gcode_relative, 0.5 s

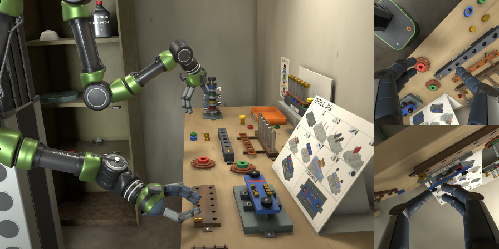R 436 -224 64, 95 14 -28, -1 91 41, 18, tips 0 -18 145, 12 18 146, -12 17 146. L 482 297 201, 0 0 -100, 77 64 0, 78, tips 0 48 146, 12 -47 147, -12 -47 147. Base. Camera 410 -1038 531, 2 96 -29, 100 -3 -4

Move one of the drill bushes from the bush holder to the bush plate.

T1 G91 G1 X-2.3 Y-2.5 Z-7.9 A-0.2 B-2.1 C-1.3 S18.8
T2 G91 G1 X0.0 Y0.0 Z0.0 A0.0 B0.0 C0.0 S78.8
